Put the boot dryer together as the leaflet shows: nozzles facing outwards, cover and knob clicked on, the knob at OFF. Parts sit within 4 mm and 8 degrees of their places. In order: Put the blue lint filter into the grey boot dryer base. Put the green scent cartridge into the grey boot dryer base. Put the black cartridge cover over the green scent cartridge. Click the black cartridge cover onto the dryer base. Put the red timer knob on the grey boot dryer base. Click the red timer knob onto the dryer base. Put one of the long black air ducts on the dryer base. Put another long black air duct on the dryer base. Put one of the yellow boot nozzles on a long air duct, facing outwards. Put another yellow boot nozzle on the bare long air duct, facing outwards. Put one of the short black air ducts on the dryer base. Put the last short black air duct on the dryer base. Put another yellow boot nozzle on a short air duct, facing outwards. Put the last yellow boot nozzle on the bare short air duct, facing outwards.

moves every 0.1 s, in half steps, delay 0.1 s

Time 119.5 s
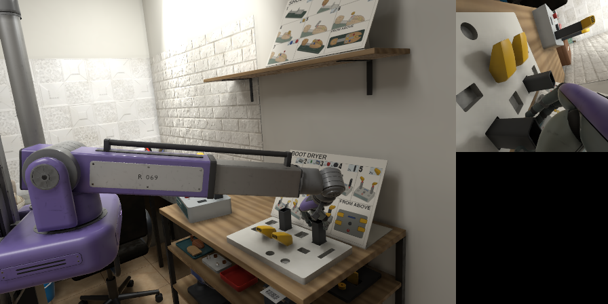C511 R561610481538588528441500581042t515519622i524575623m506576622r491532578l481532570e537559442

Rt500508500i500492500m500492501
Rt500510500i500491500m500490500
Rt500505500i500493500m500495500
Rt500501499i500497499m500499499
Rt501508497i499496499m500497498r500500498l501500499
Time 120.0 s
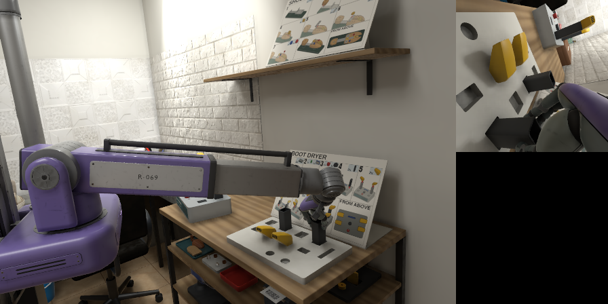C511 R561610481538588528441500581027t515525623i524567623m506568623r491531579l481532571e537559442

Rt501514496i499494499m500494498r500499496l502499496
Rt502517495i499492499m500493498
Rt501515495i499492498r500499496l502499496
Rt501516495i499490498m499492498r500499496l502500496
Rr500499496l501500496
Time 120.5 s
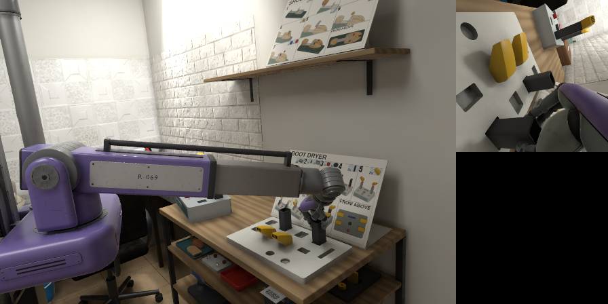C511 R561610481538588528441500581025t515527622i524567623m507567623r492530575l483531566e537559442

Rr500499496l501499496
Rm500492497r500499496l501499496
R498494498r500499496
R498476498r500499496l500500498
R494456503t502516495r500499496
